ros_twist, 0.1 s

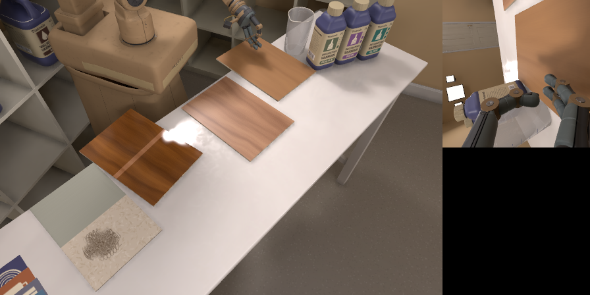R 404 225 954, 83 -36 -42, -39 17 -91, 11, tips 0 17 97, 10 43 123, -10 43 123. Camera 669 -721 1650, -24 54 -81, 91 41 0

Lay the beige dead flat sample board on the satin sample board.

twist: {linear: {x: -0.211, y: 0.081, z: -0.023}, angular: {x: -0.09, y: -0.19, z: 0.02}}
gripper: {position: 0.012}
thumb: {thumb_x: 0.000, thumb_y: 0.001, thumb_z: -0.010}
index: {index_x: 0.000, index_y: 0.000, index_z: 0.000}
middle: {middle_x: 0.000, middle_y: 0.000, middle_z: 0.000}
